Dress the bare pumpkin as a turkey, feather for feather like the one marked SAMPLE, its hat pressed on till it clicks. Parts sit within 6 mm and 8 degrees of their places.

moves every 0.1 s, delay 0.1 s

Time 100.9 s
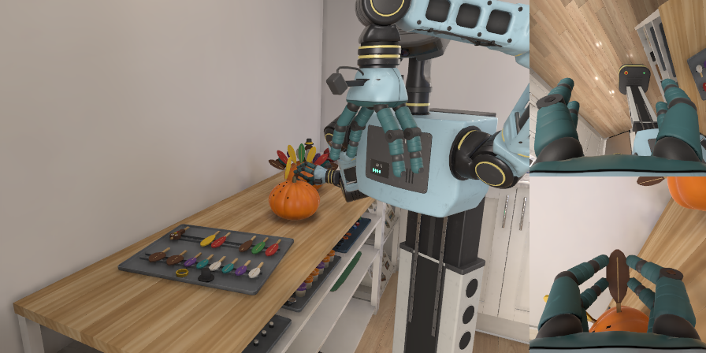C515 R538612689411501545518592536021t519482630i519518630m481521630r481479631e579600589 L542534400500600500447500585112t519566631i519434631m481434631r481566631e616499401

R497503493
R497503493
R498502494
hold
R499501498t499510497i501482493m501476490r501524490
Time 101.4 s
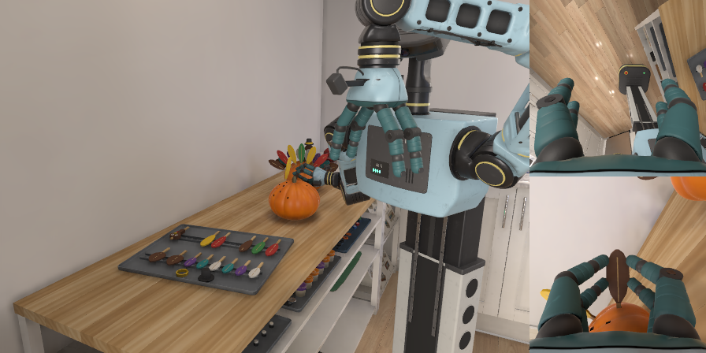C515 R536613686411501545518592536021t519482630i519518630m481521630r481479631e579602587 L542534400500600500447500585112t519566631i519434631m481434631r481566631e616499401

Rt499512496i501479491m501473488r501527488
R500500499i501478491m501473488r501528487
Ri501478491m501473488r501528487
Ri501479491m501474488r501527488
Rt500507498i501488496m501484494r501516494
Rt500502500i500497499m500496499r500504499
Rt500498500i500501500m500502500r500499500
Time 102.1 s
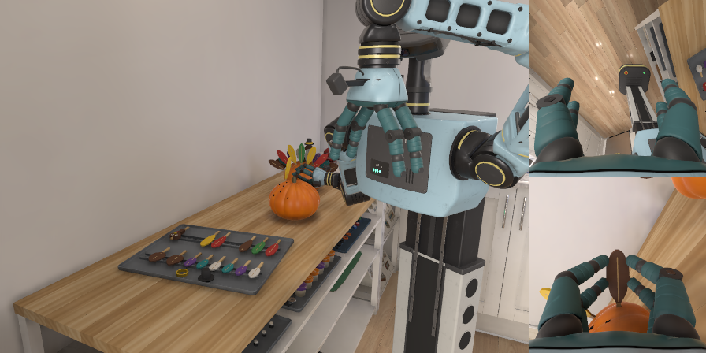C515 R536614686411500545518592536021t519481630i519519630m481522630r481479631e579602586 L542534400500600500447500585112t519566631i519434631m481434631r481566631e616499401

Rt500497500i500503500m500503500r500497500
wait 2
Rm500499500
R503500499
R506500497
R511500495t500499500i500501500
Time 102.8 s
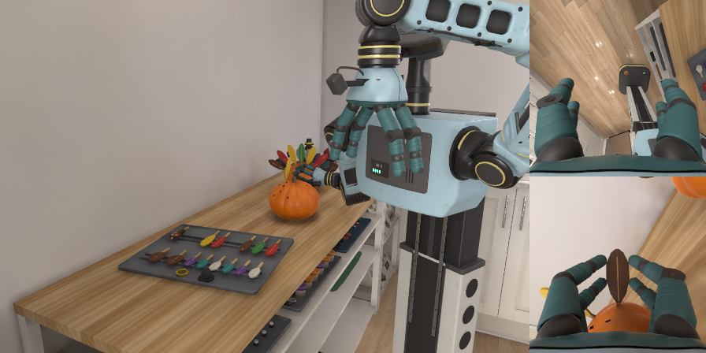C515 R536614686411500545518592535027t519478630i519522630m481524630r481476631e579602586 L542534400500600500447500585112t519566631i519434631m481434631r481566631e616499401

R515495490503499498500
R517481479509496494500
R516466467518491489500t500499500i500501500
R508452454527484484500t500498500i500502500m500501500
R496445443534478480500r500499500
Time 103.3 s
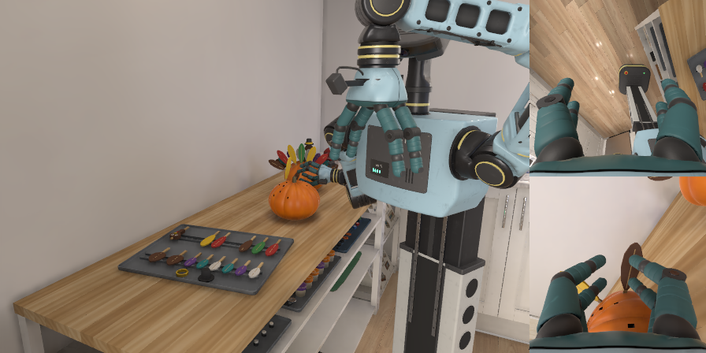C515 R542608679409503541523586546030t519477630i519523630m481523630r481476631e583603582 L542534400500600500447500585112t519566631i519434631m481434631r481566631e616499401

R482448436537473478500t500498501i500502501m500502501
R470456431538470477500
R459468429536467476500
R451480428534466476500
R445493429531466476500e504497502
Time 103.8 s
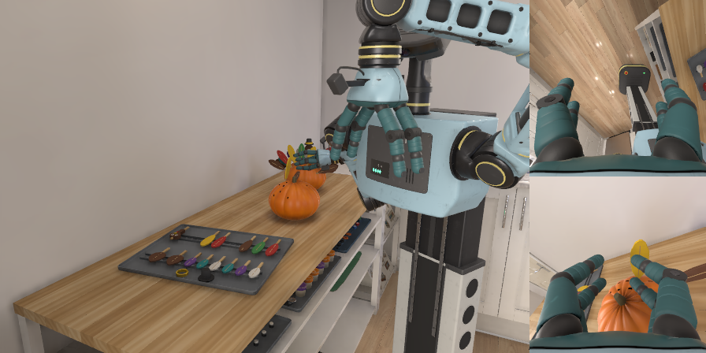C515 R533591653403519512520546587034t519474631i519525631m481525631r481475631e592602574 L542534400500600500447500585112t519566631i519434631m481434631r481566631e616499401

R442504430529466476500
R440514433527466476500
R439521435526466476500
R438526437524466476500
R438530438524467477500
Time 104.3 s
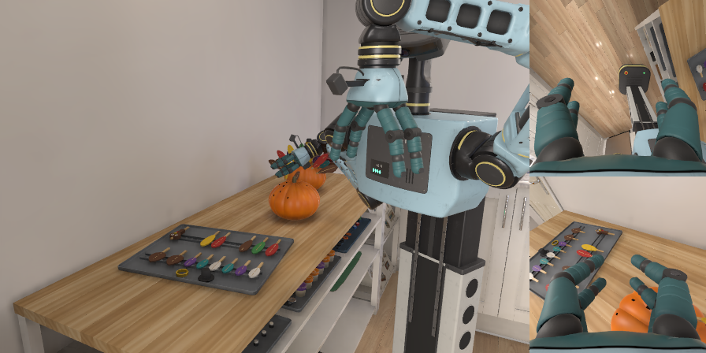C515 R510595626416551484486508599035t519474631i519525631m481526631r481475631e593601577 L542534400500600500447500585112t519566631i519434631m481434631r481566631e616499401

R438533439524467477500
R439535440524467477500
R439536440525467476500
R439538440525467476500
R440539439526467474500
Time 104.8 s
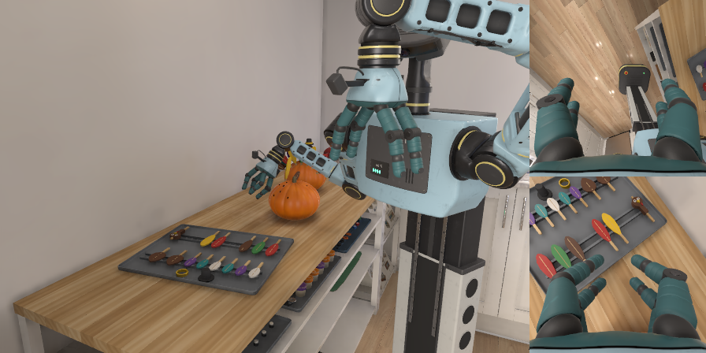C515 R486609602447580474444490582035t519474631i519525631m481526631r481475631e583597591 L542534400500600500447500585112t519566631i519434631m481434631r481566631e616499401

R442539439527468474500
R447537441526469474500
R454533448524472476500
R465527460520477481500
R476521473515483486500
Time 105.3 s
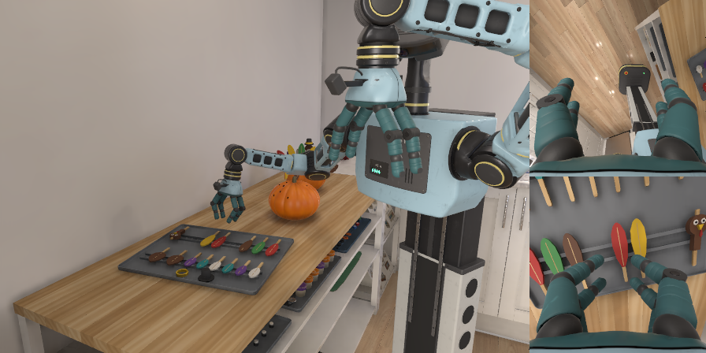C515 R465624579487599489413494548035t519474631i519525631m481526631r481475631e548584607 L542534400500600500447500585112t519566631i519434631m481434631r481566631e616499401

R485516484510488491500
R491513491505492494500
R495508496
hold
hold
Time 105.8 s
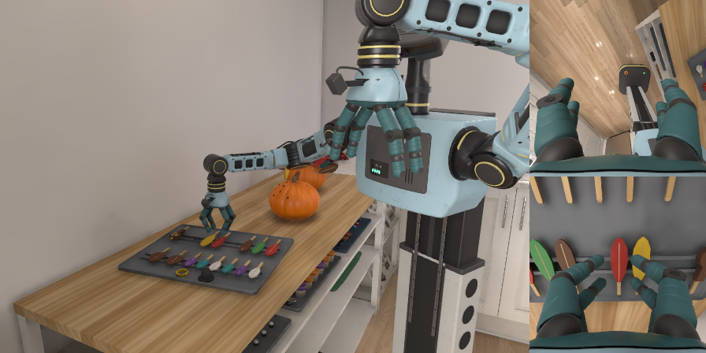C515 R460631573500600500406500535035t519474631i519525631m481526631r481475631e530575605 L542534400500600500447500585112t519566631i519434631m481434631r481566631e616499401

R501500500
hold
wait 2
R501507500501501500500
R501515500
R501522499501502499500
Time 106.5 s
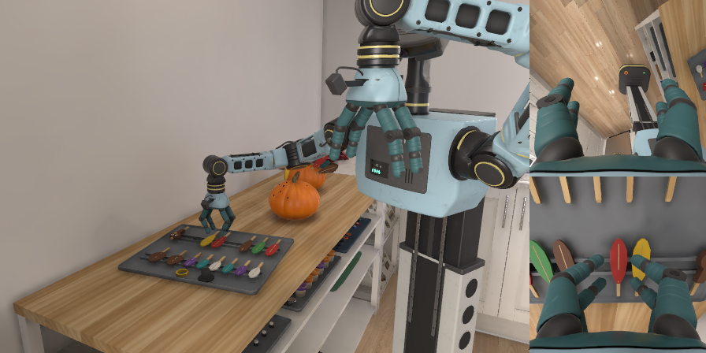C515 R460632573500600500406500535035t519474631i519525631m481526631r481475631e530575605 L542534400500600500447500585112t519566631i519434631m481434631r481566631e616499401

R501524499
R501521499500501500500
R502516500
R502511500
R503508500
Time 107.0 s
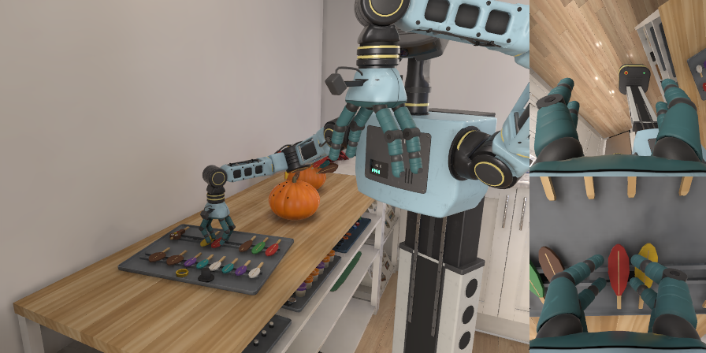C515 R459640573501600501407500536035t519474631i519525631m481526631r481475631e529577604 L542534400500600500447500585112t519566631i519434631m481434631r481566631e616499401

R502507499
R502505499
R502504499
hold
R502501500
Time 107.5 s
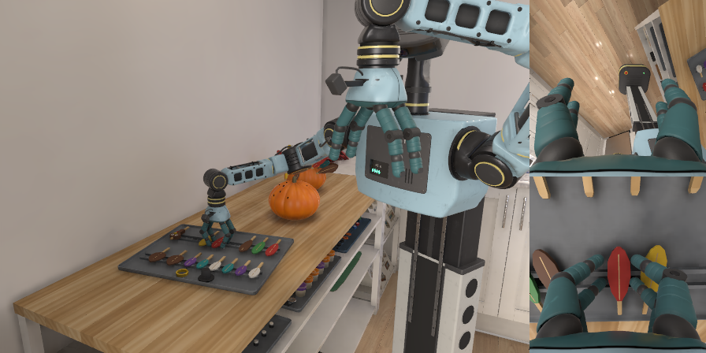C515 R460643573500600500407500536035t519474631i519525631m481526631r481475631e529578603 L542534400500600500447500585112t519566631i519434631m481434631r481566631e616499401

hold
Rt499506500i500495500m500494500r500504501
hold
Rt500506500i500495500m500494500r500505500
Rt500501500i500499500m500498500r500501500
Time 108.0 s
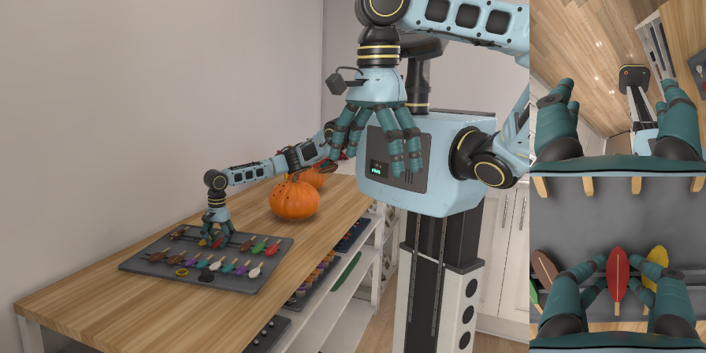C515 R460643573500600500407500536027t518479632i519522632m481522632r481477632e530578603 L542534400500600500447500585112t519566631i519434631m481434631r481566631e616499401

Rt500508497i500487496m500487496r500513496
Rt500516493i500475489m500475489r500525489
Rt500522490i500467484m500467483r500533484
R501496500t500520491
R501493500r500531485
R501488500t500512496i500479491m500476490r500523491
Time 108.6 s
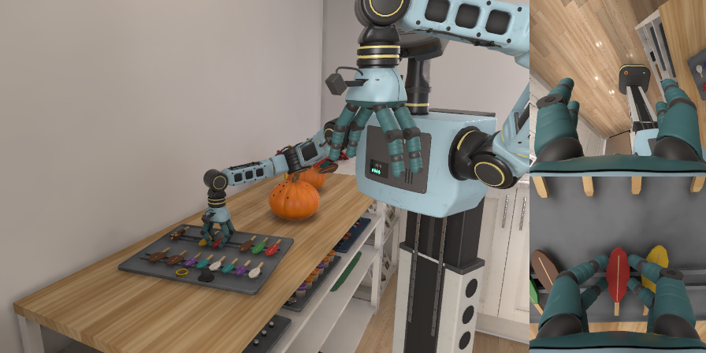C515 R460643573500600500407500536020t519483630i519519631m481521631r481479631e530578603 L542534400500600500447500585112t519566631i519434631m481434631r481566631e616499401

R502484500t499511497i500481492m500477490r500523491
R502481500m500475489r500524490
R502481500t499511496e498491504
R501486500
R501492500
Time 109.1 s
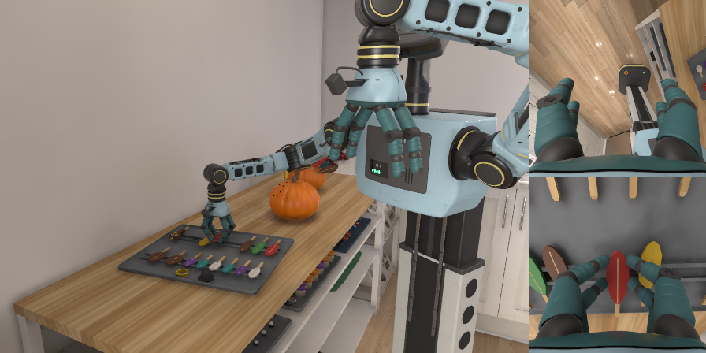C515 R460638573500600500407500536019t519483630i519518630m481521631r481478631e530576604 L542534400500600500447500585112t519566631i519434631m481434631r481566631e616499401

hold
hold
hold
R506488505498505501500
R512477512496511502500
R524466524491519503500
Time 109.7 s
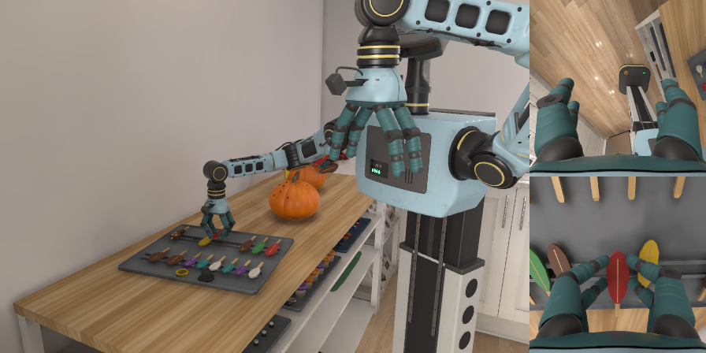C515 R460635573500600500407500537019t519483630i519518630m481521631r481478631e530575605 L542534400500600500447500585112t519566631i519434631m481434631r481566631e616499401

R535461536487525504500t500513495i500479491m500472487r500528488
R547458549482530505500t500515494i500476489m500469485r500530486
R555458558480534505500t500517492i500473486m500467482r500533483
R561459562479535506500t499517493e580520494
R564461563479536507500m500467483e577514489
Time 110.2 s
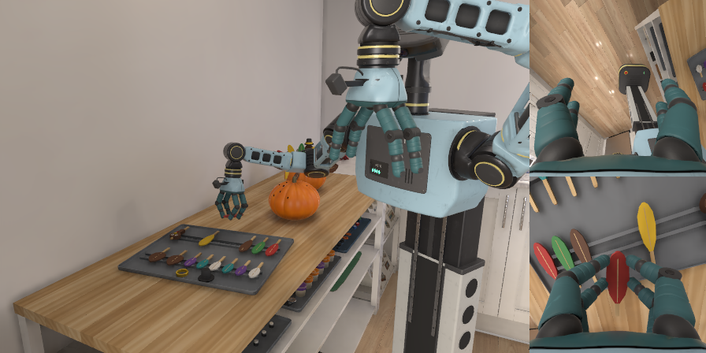C515 R472621586491598482423505564018t519483630i519518630m481521631r481479631e551584608 L542534400500600500447500585112t519566631i519434631m481434631r481566631e616499401

R565462562480536509500m500468484r500532484e572512483
R566463562480536511500
R566465561480536514500e562508473
R566467561481537516500e557504472
R566468562481538518500
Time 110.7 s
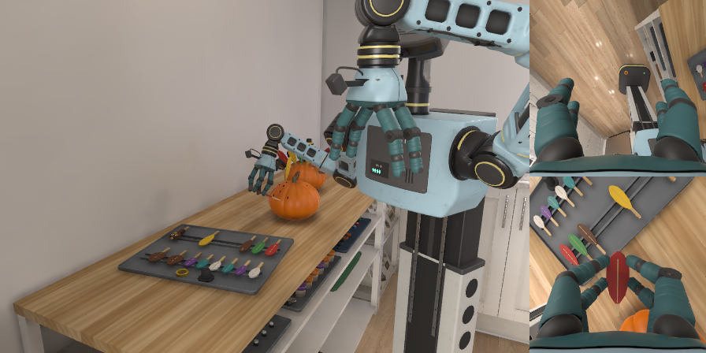C515 R496606610465587465459519589018t519483630i519517630m481521631r481479631e578590601 L542534400500600500447500585112t519566631i519434631m481434631r481566631e616499401

R566469563482539520500
R565471564482540522500
R563473565483541524500
R561476567485542527500
R558479569487543529500
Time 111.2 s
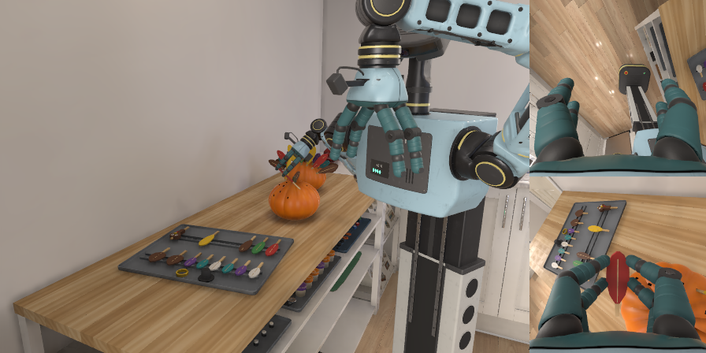C515 R519593634427564475500537593018t519483630i519517630m481521631r481479631e594592590 L542534400500600500447500585112t519566631i519434631m481434631r481566631e616499401

R554484571489543531500
R549490574492543532500
R539499576495542533500
R526509576498540532500
R508520565499533527500
